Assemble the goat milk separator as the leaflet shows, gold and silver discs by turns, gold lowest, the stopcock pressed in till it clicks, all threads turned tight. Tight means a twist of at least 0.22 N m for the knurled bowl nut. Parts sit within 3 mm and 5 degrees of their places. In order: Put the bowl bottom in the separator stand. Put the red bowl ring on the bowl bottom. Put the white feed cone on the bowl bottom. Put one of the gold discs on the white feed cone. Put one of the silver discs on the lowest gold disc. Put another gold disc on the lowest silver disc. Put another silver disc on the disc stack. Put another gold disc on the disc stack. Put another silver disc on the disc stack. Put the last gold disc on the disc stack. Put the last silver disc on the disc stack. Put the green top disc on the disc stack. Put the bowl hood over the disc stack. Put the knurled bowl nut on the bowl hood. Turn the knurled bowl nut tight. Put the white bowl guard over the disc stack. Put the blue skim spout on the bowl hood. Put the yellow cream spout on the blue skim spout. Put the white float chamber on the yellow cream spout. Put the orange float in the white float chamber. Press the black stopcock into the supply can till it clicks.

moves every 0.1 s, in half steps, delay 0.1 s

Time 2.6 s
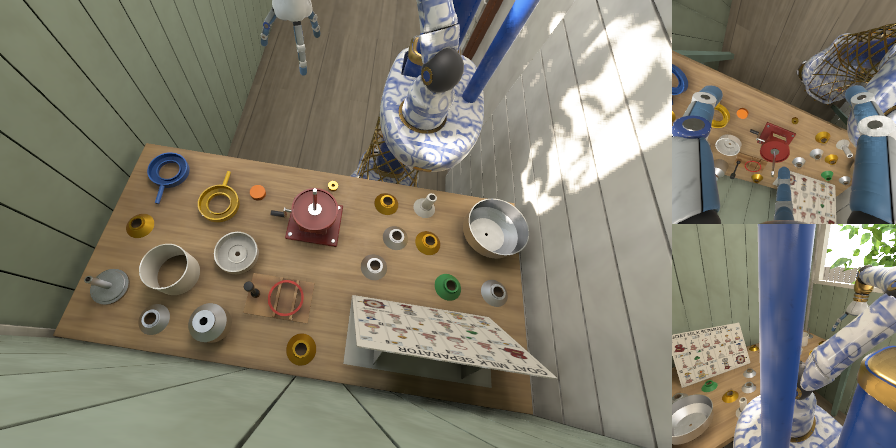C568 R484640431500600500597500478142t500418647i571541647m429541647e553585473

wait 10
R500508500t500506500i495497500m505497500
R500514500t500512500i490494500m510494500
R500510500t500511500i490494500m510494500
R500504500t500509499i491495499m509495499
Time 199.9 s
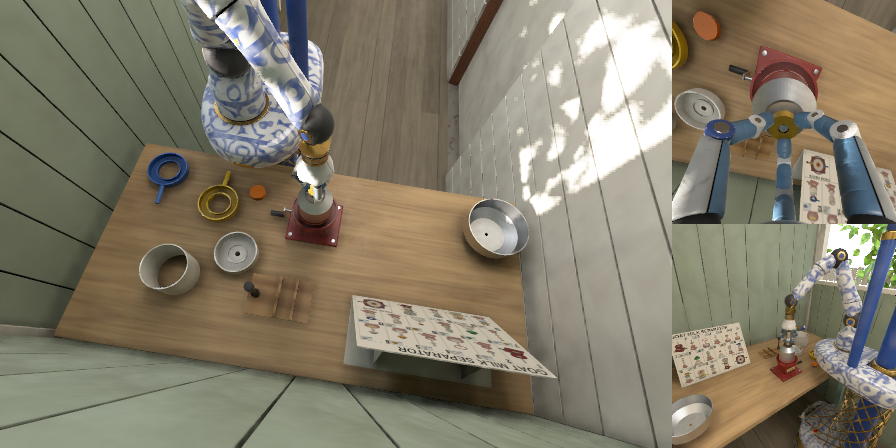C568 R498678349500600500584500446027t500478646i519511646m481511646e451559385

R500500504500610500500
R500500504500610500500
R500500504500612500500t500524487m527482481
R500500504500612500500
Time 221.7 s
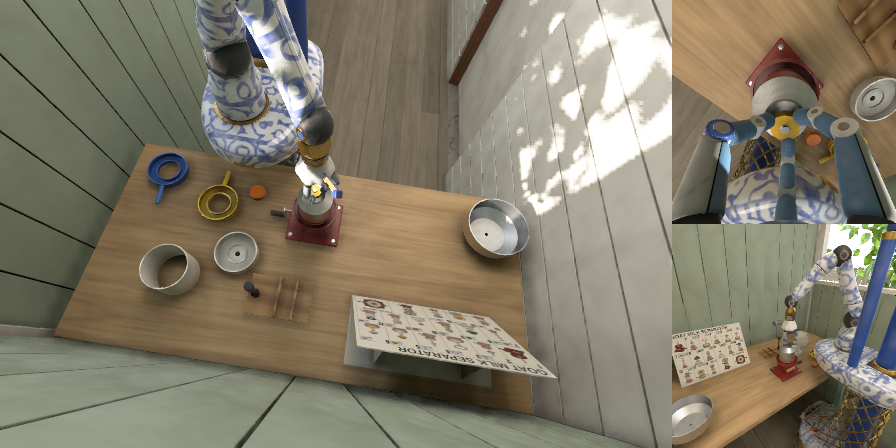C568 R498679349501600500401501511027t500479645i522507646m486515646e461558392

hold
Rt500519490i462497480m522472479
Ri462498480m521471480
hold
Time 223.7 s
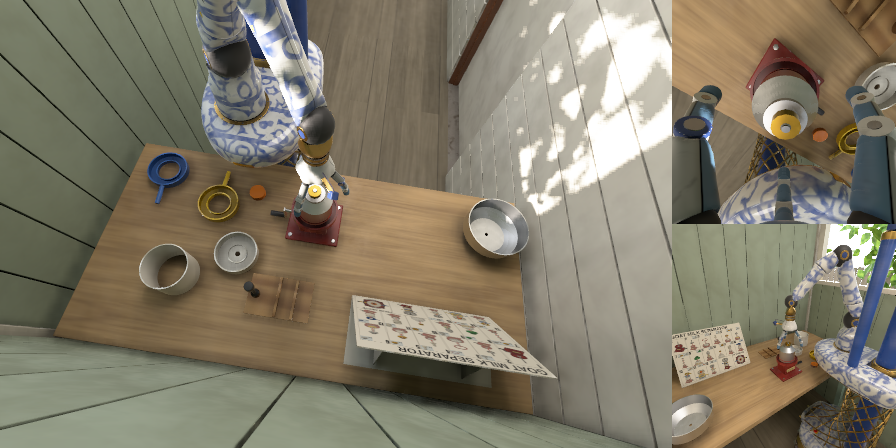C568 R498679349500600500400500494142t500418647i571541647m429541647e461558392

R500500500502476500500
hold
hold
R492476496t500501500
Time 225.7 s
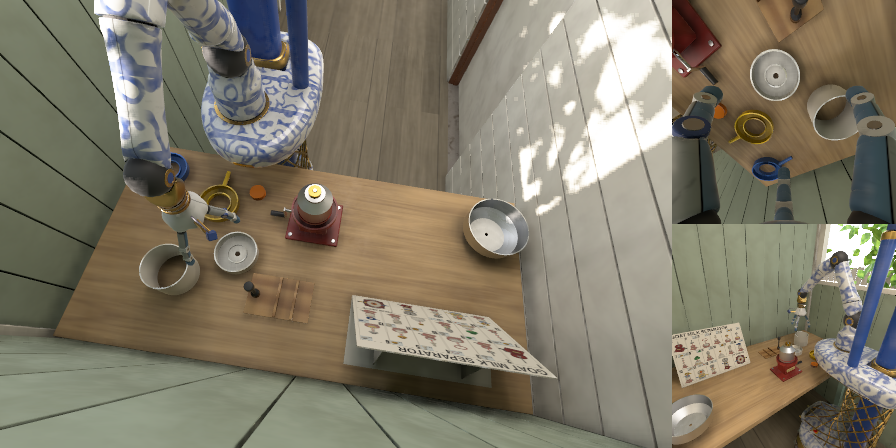C568 R424678317500600500406500467142t500419647i571541647m429541647e434564376

R400530455e446540455
R406544459498496502500e448546451
R418560462498496502500
R438578471498496502500
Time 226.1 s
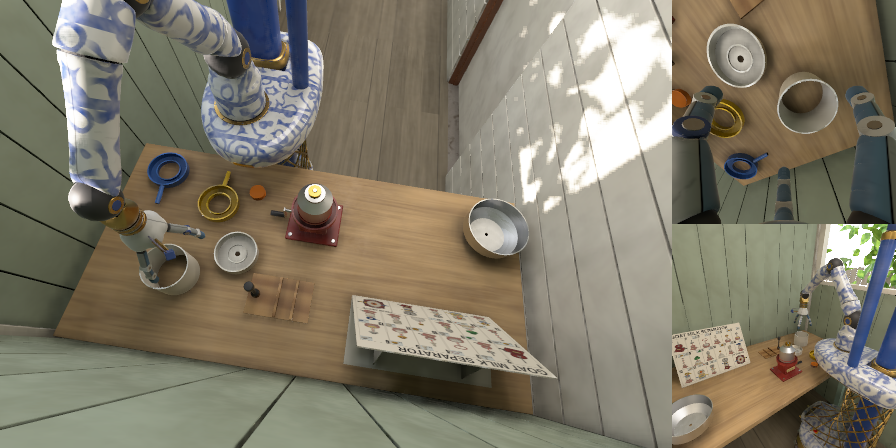C568 R404686308501600500407501464142t500419647i571541647m429541647e423574366

R457588480498496500500
R477576489
R492554496
R500528500498500502500
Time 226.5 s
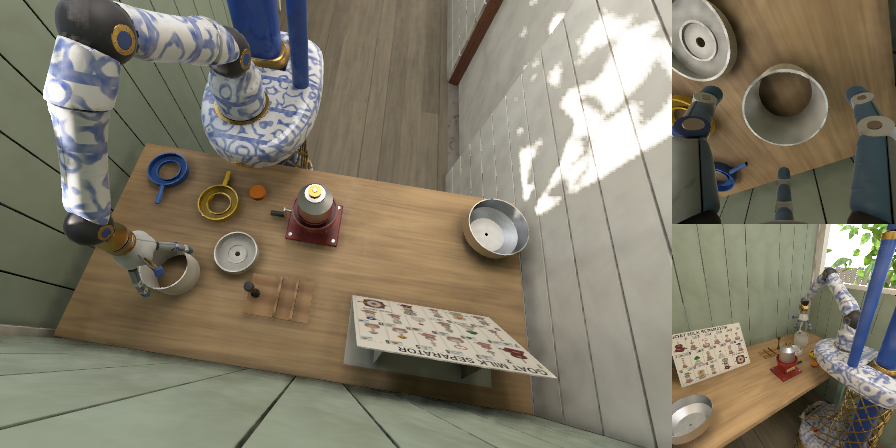C568 R395702304501600500408501462142t500419647i571541647m429541647e417584358

R502510500
hold
hold
hold
R500518502
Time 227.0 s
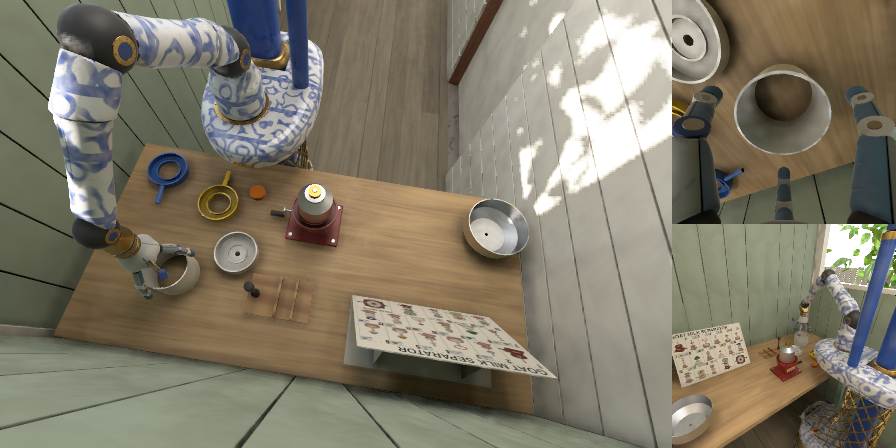C568 R395704304500600500408500462142t500419647i571541647m429541647e417584358

R498536502
R498542500
R500538500
R500522502
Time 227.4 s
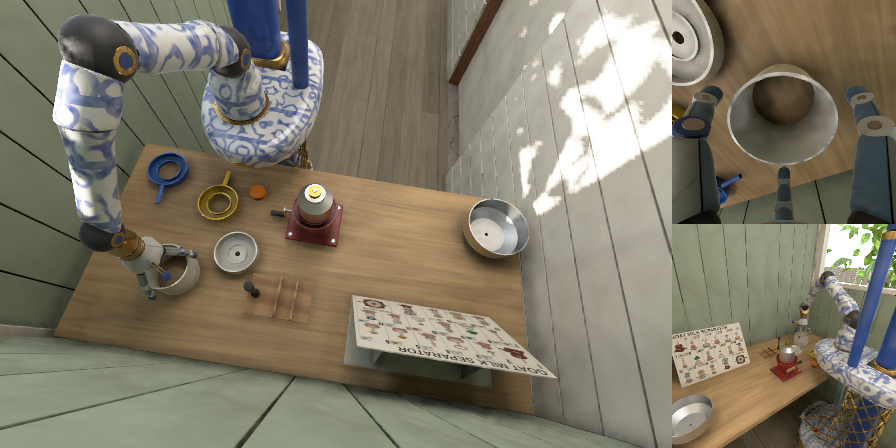C568 R395711305500600500408500462142t500419647i571541647m429541647e416589355

R500508502
hold
hold
Rt500503500i498498500m502499500
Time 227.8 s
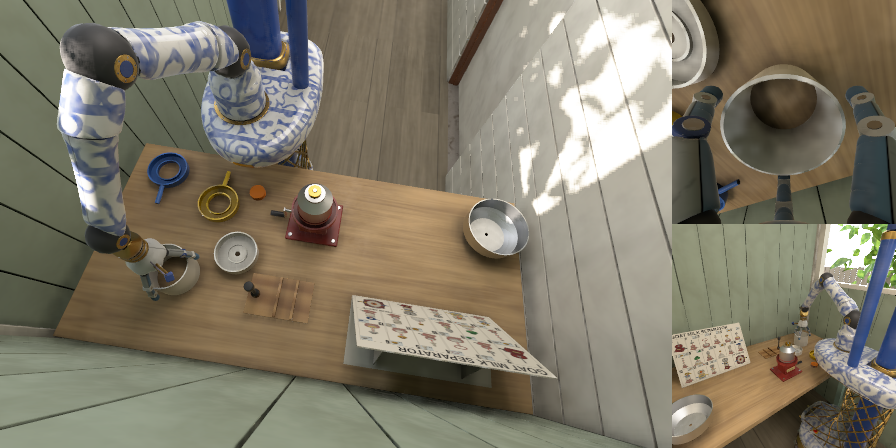C568 R395713305500600500408500462142t500419647i571541647m429541647e415589355

Rt500508500i493496500m507496500
Rt500512500i490494500m510494500
Rt500510500i491495500m509495500
Rt500504501i494496502m507496502
Rt500512502i483490503m518490503
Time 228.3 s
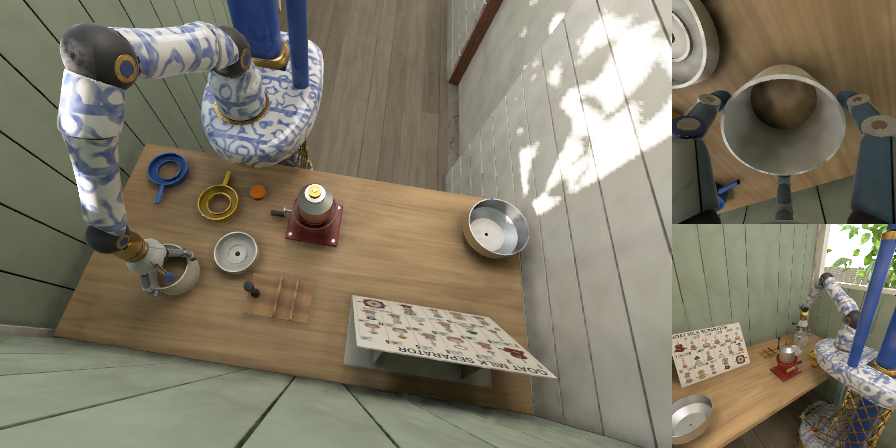C568 R395713305500600500408500462125t500430647i561535647m439536647e415589355

Rt500522503i470483502m531482502
Rt500525502i467482501m533480501
Ri468482500
Ri469483500
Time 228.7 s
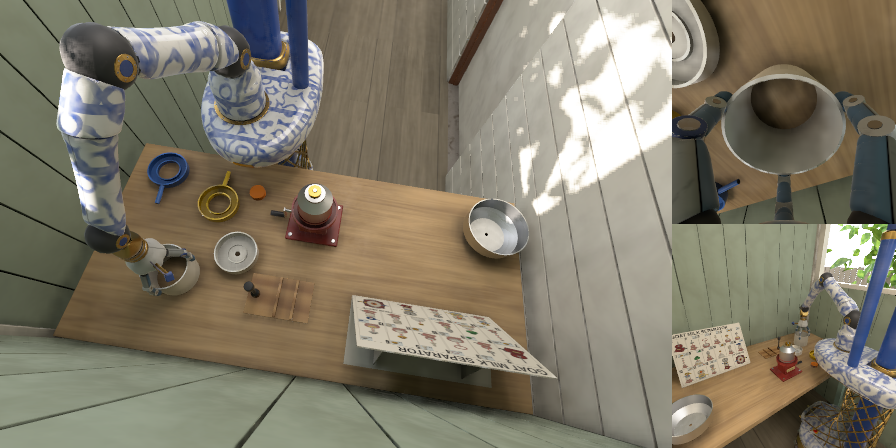C568 R395713305500600500408500461121t500431648i559534648m440535648e415589355

Rt500523501i470483500m531481500
Rt500522502i471484501m530482501
Rt500520502i472484501m529482501
R500498500t500519501i474485501m527483501
R500480500i475485501m526483501
R504456502t500518501i476486501m525484501
R520434509t500518502
R541422516t500517502i477487502m524485502
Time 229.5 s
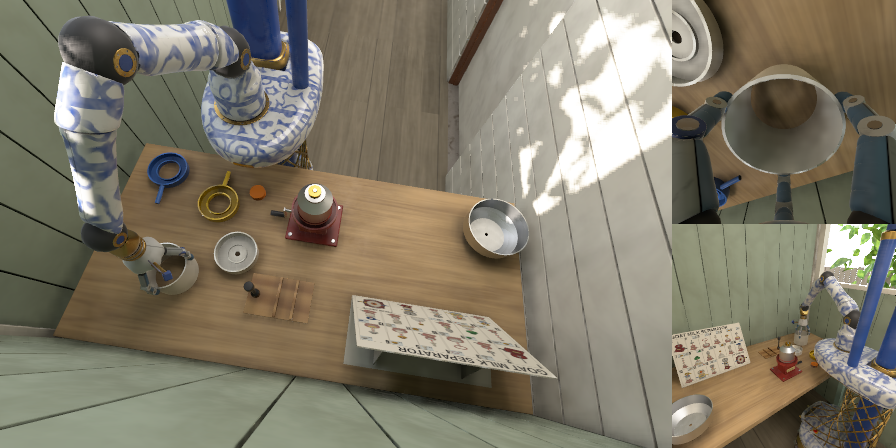C568 R396707305500600499408500462122t500431648i559534648m440534648e418584358

R563428527i478487502
R578438534m523485502
R586446536
R586446538
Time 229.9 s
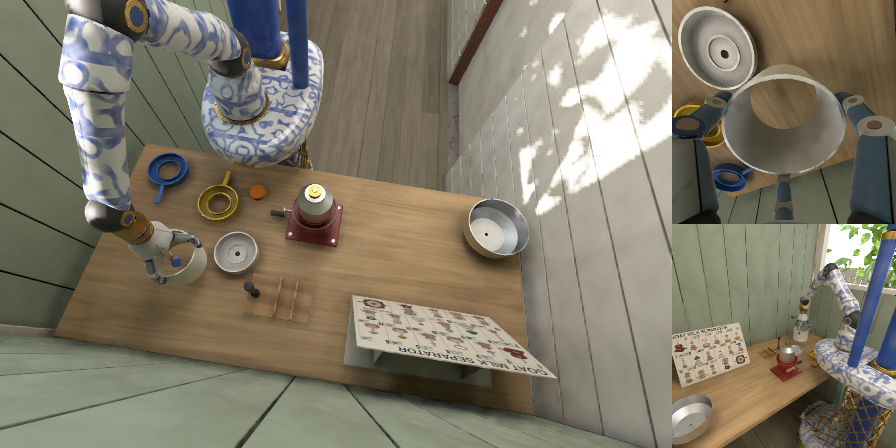C568 R410693311500600499408499462122t500431648i559534648m440534648e428571367

R586446538
R586446538
R586446538t500518502m524485502
R586446538
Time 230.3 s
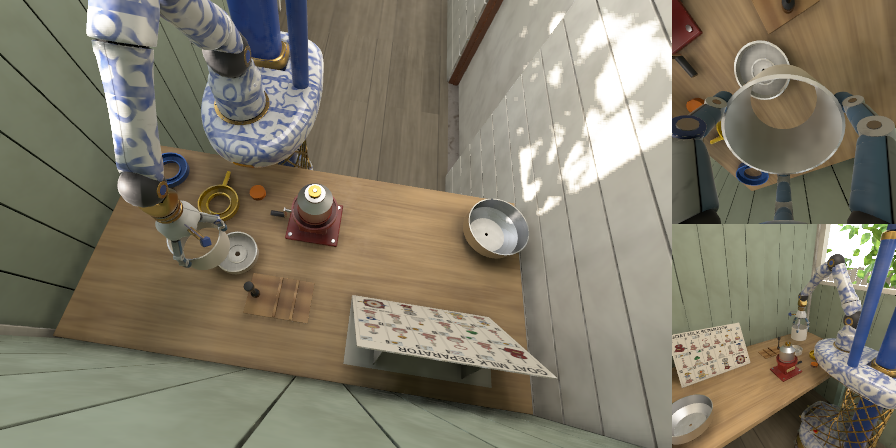C568 R428682319500600499408499462122t500431648i559534649m440534648e438562379

R588446538
R588446538
R586446536i477486501m525484501
R586446536502500500500
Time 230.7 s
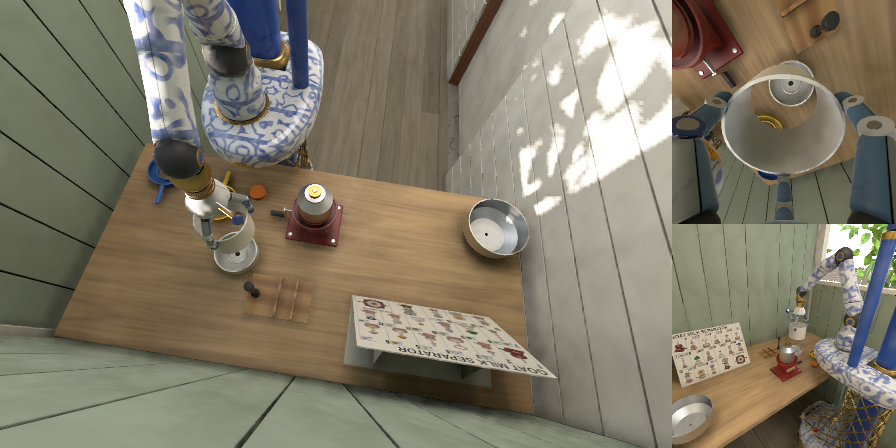C568 R446670327500600499408500462122t500431648i559534649m440534648e444556392

R586448538
R588450538
R590454540
R592462540
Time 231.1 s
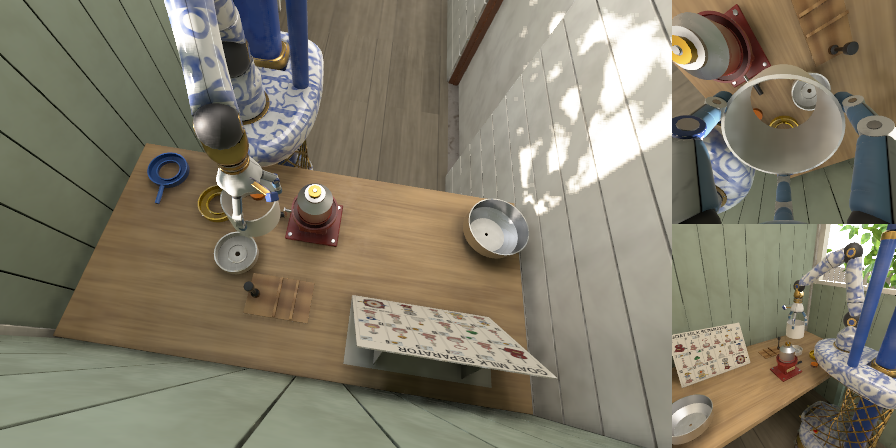C568 R464660335500600499408499462122t500431648i559534648m440534648e447553402

R596476541
R598488541
R596496539
R588500538
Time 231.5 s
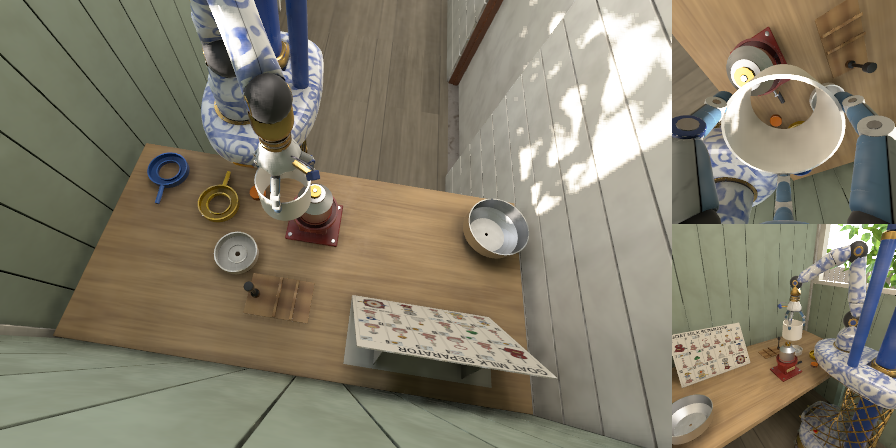C568 R484655343500600499408499462122t500431648i559534648m440534648e450553405

R570502531
R547502520i478486501m524484501
R522500509
hold
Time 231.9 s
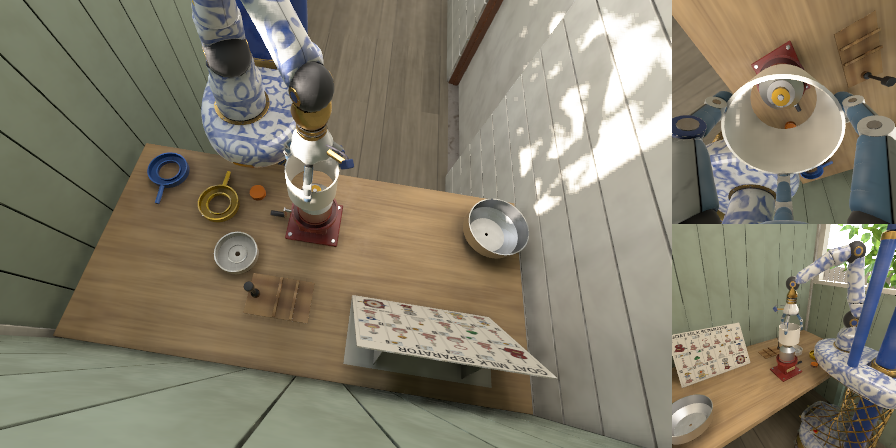C568 R498656349500600500408500462122t500430648i559534648m440534648e453553403

R500498500
hold
hold
R500520500
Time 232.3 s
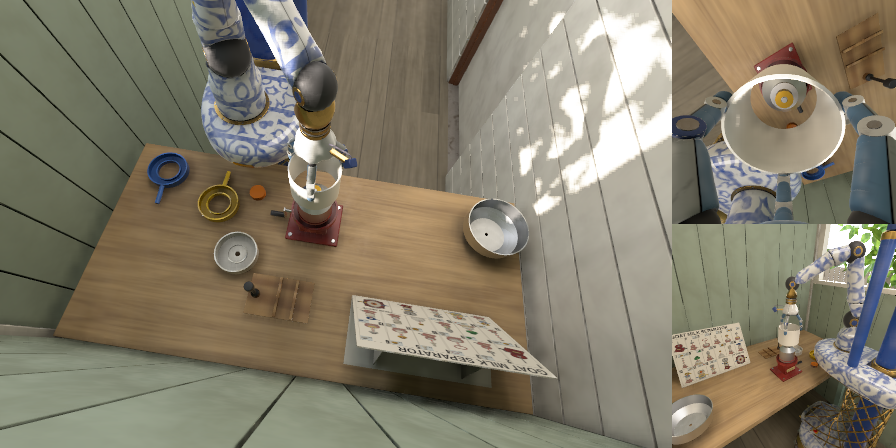C568 R498656349500600500408500462122t500430648i559534648m440534648e453553403

R500542498
R500558498
R500566498
R498570500
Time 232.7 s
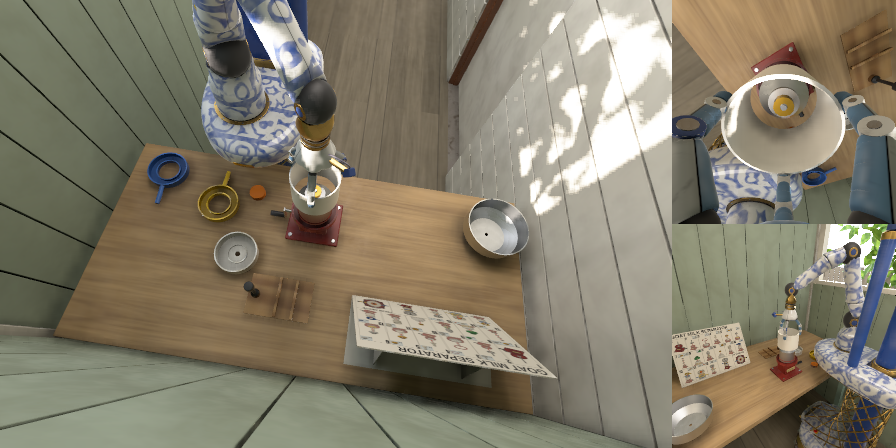C568 R498667348500600500408500462122t500430648i559534648m440534648e456555397

R500568500
R500568502
R500566502
R500558500
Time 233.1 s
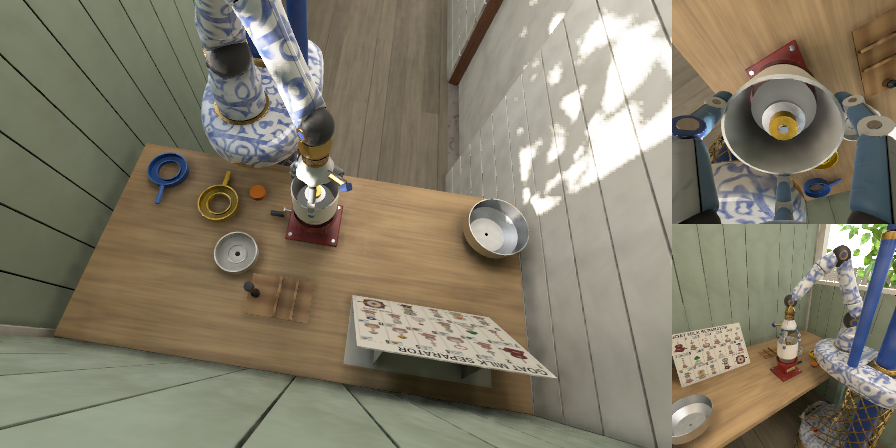C568 R498682349500600500408500462122t500430648i559534648m440534648e460559388

R500544500
R498524500
hold
Rt499519502i479486501m523484501
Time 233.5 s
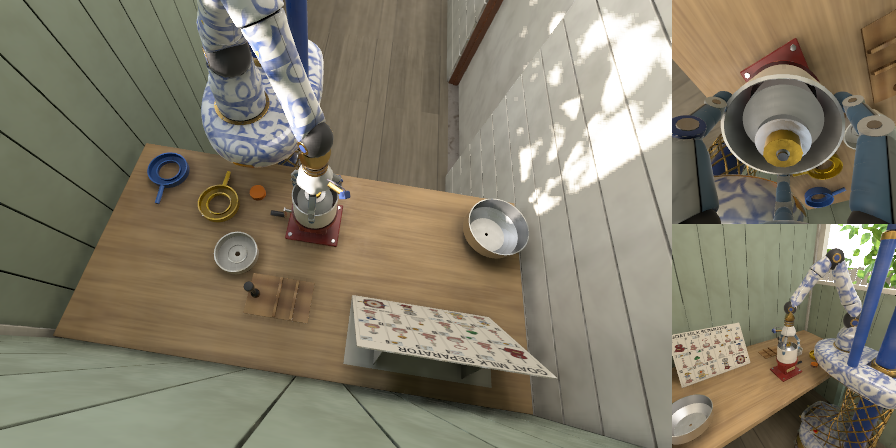C568 R498688348500600500408500462122t500430648i559534648m440534648e463561384

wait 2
R500502500t500509502i490493502m512492502
Rt500501500i499500500m500500501
Rt500499500i501500500m499500500
Rt500499500i501501500m499501500
Rt500498500i502501500m499501500
Rt500498500m498501500
Rt500491500i507504500m493504500
Ri508505499m493504499
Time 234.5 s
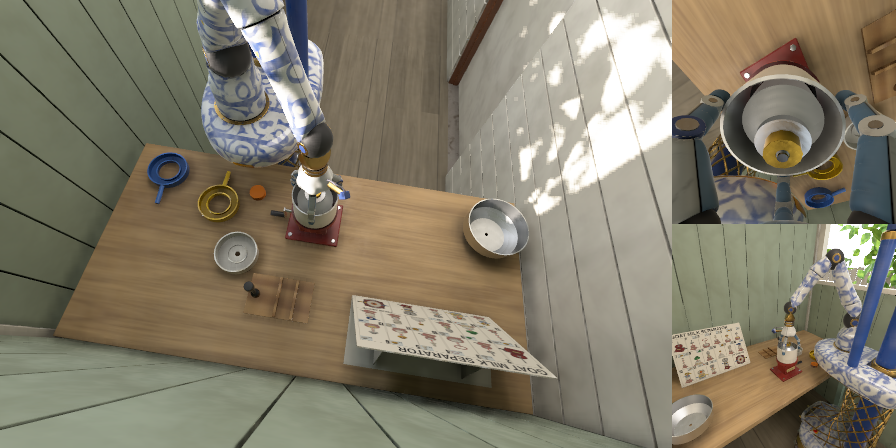C568 R498688348500600500408500462133t500424647i563536648m435537648e463561384

Rt500494499m495504499
Ri503502499
hold
hold
R500490500
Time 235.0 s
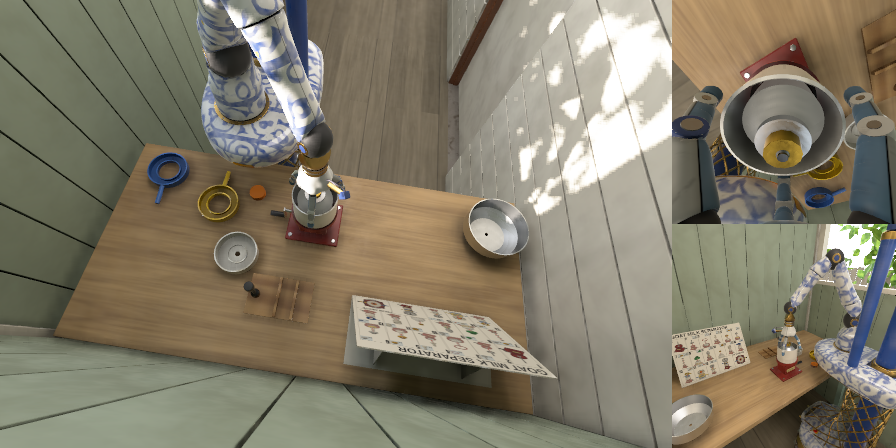C568 R498688348500600500408500462142t500418647i570540647m430540647e463561384

R500474500
R500454502
R500436500
R500434500
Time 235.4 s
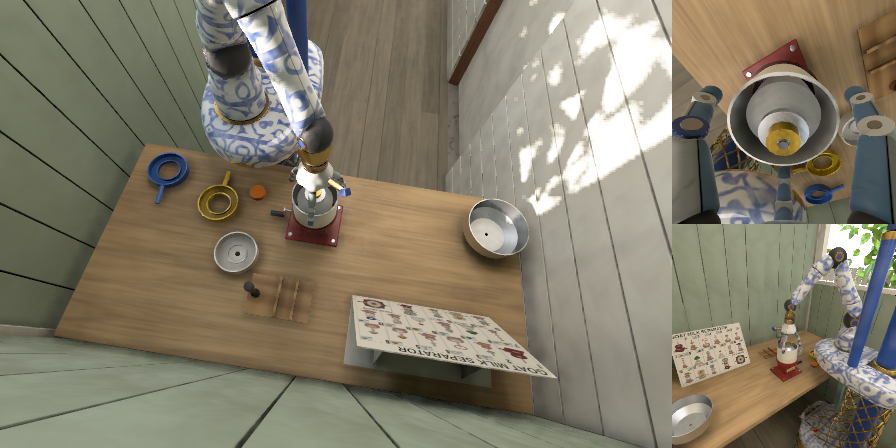C568 R498681349500600500408500462142t500418647i570540647m430540647e459558390

R500444500
R500462500
R500482500
hold
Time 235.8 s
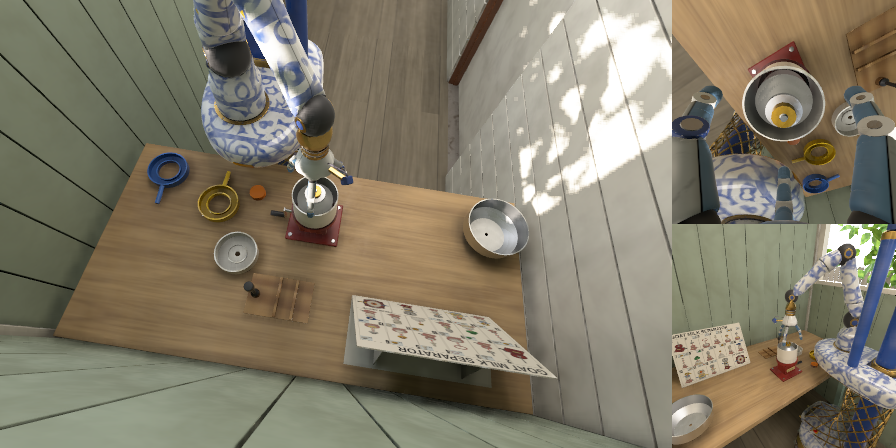C568 R498671349500600500408500462142t500418647i570540647m430540647e456556395

hold
hold
B499502500
B496507500
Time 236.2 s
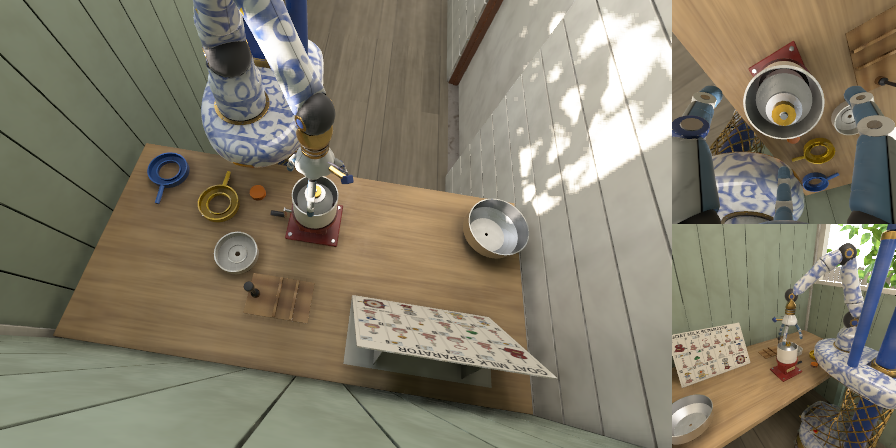C568 R498671349500600500408500462142t500418647i570540647m430540647e457556395

B494513500
B492518500
B489522500
B487526500
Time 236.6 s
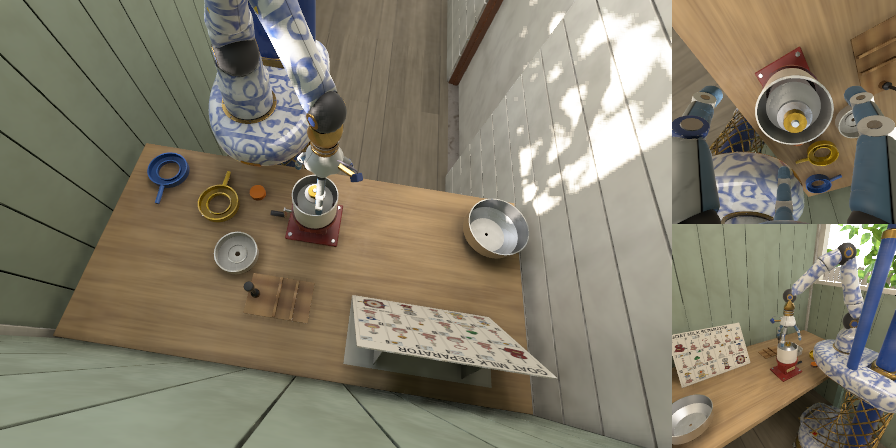C568 R505671351500600500408500462142t500418647i570540647m430540647e464556397

B485530500
B484534500
B483536500
B482537500
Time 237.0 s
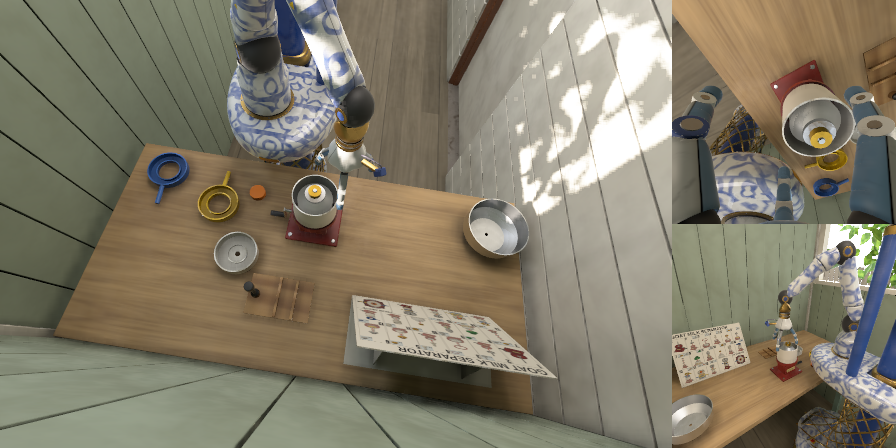C568 R520671355500600500408500462142t500418647i570540647m430540647e479556402

B481538500
B481538500
B482537500
B483536500
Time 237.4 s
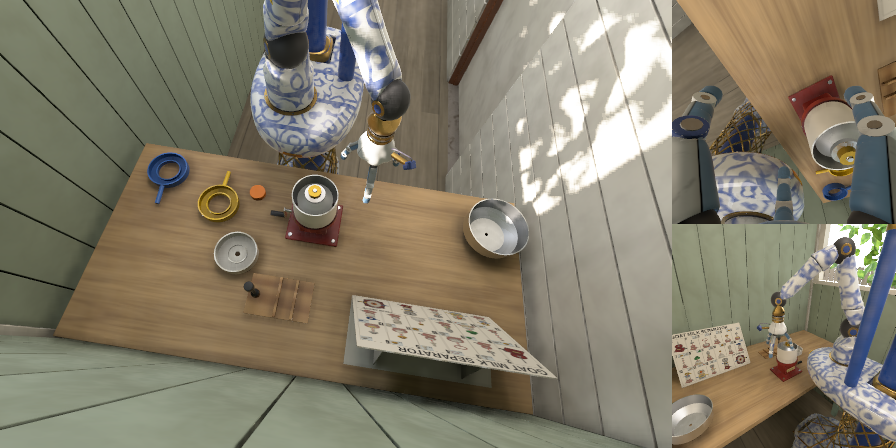C568 R537671360500600500408500462142t500418647i570540647m430540647e496556406

B484533500
B486530500
B488526500
B490522500
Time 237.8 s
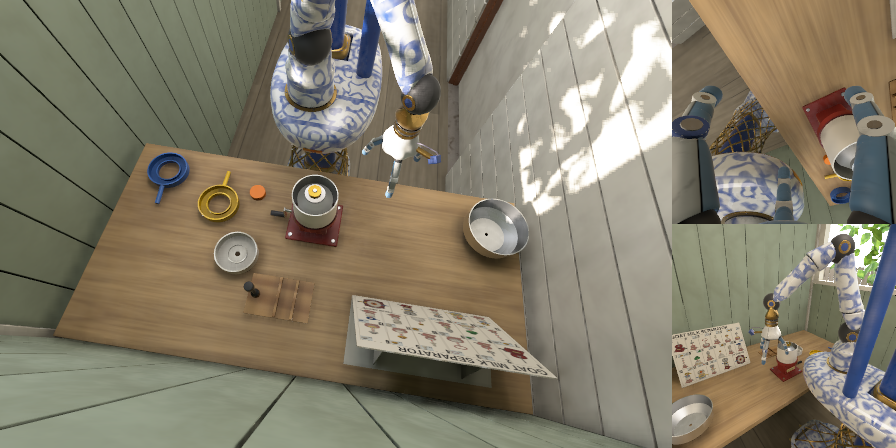C568 R551671363500600500408500462142t500418647i570540647m430540647e510556410

B491517500
B494512500
B497507500
hold
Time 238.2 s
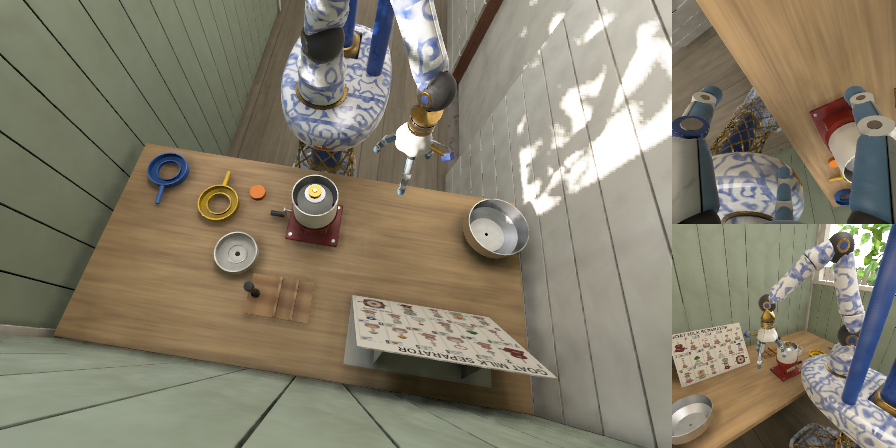C568 R557671365500600500408500462142t500418647i570540647m430540647e516556412

hold
hold
R476500491500498500500
R447502483500496500500
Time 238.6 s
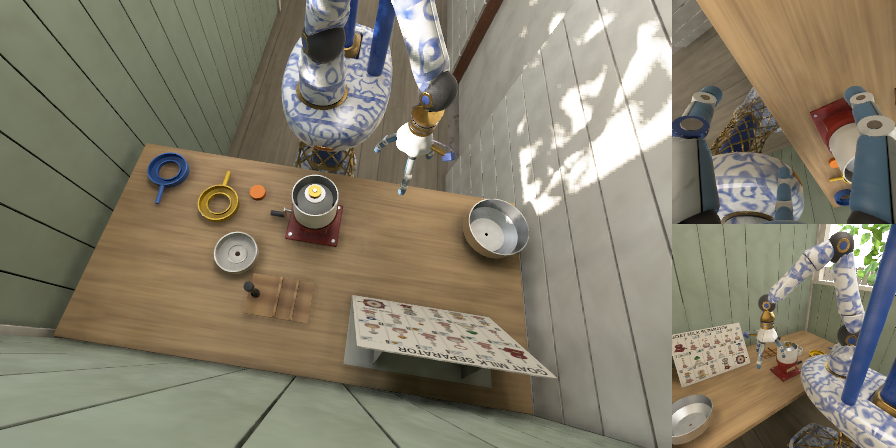C568 R555671364500600500408500461142t500418647i570540647m430540647e515556412

R421502474500494500500
R404502469500494500500
R396504467500494500500
R392504467500492502500
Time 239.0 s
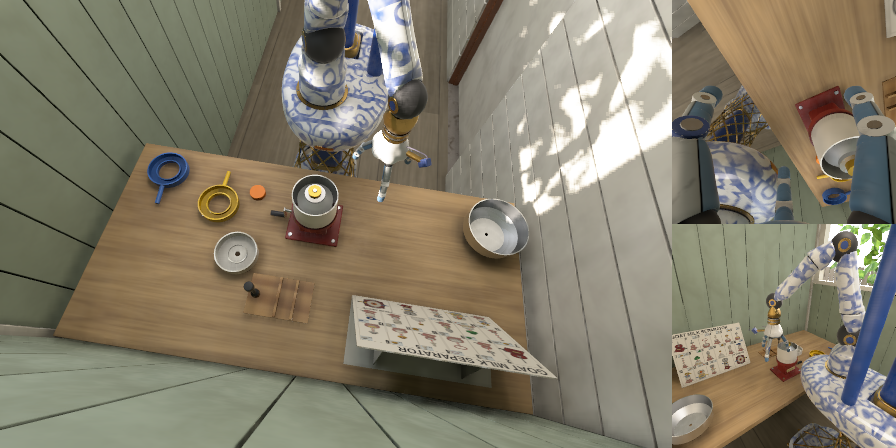C568 R536672358501600500410501457142t500418647i570540647m430540647e509555413

R392504471500492502500
R393504477500492502500
R391504483500492502500
R389502487500492502500
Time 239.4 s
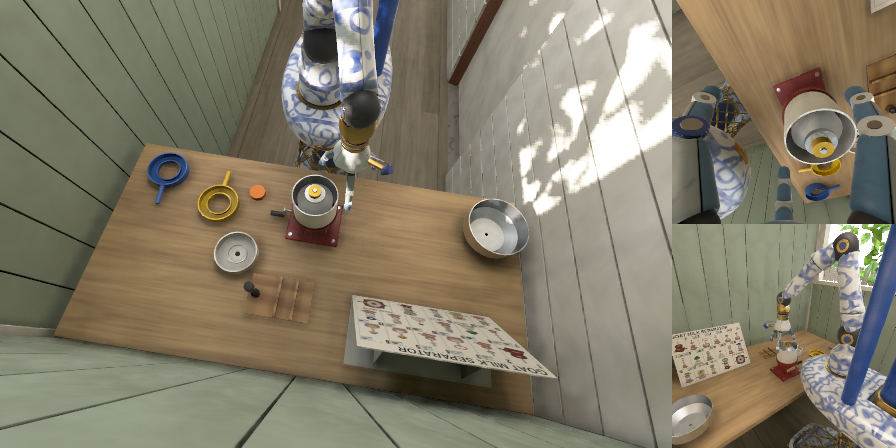C568 R513672353501600500413500452142t500418647i570540647m430540647e504555412

R390502493500494500500
R390504499500494500500
R390504507500492502500
R391504515500492502500
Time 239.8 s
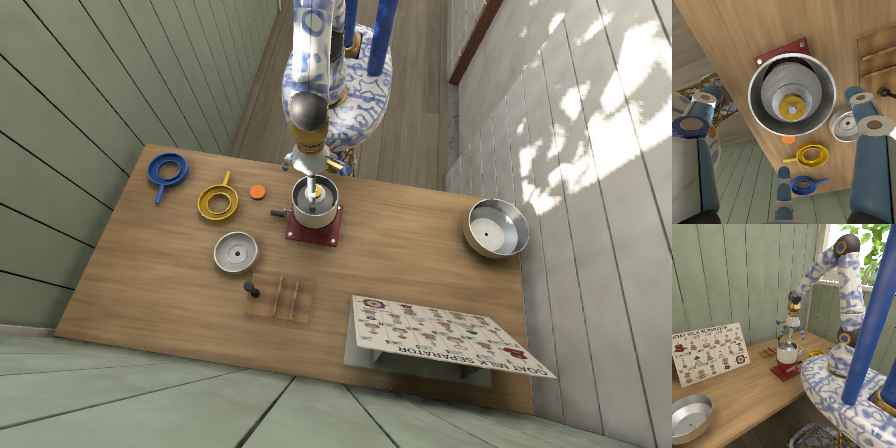C568 R490673353501600500415501447142t500418647i570540647m430540647e498555412

R391502523500492502500
R393504529500492502500
R395504531500494502500
R396504533500494502500
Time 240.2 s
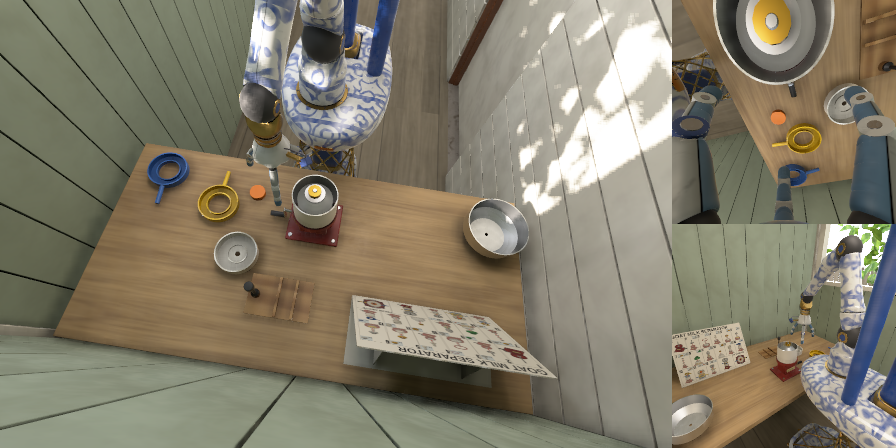C568 R467674359501600500418501442142t500418647i570540647m430540647e492555412

R394502535500492502500
R394502535500492502500
R396502535500492502500
R396504535500492502500
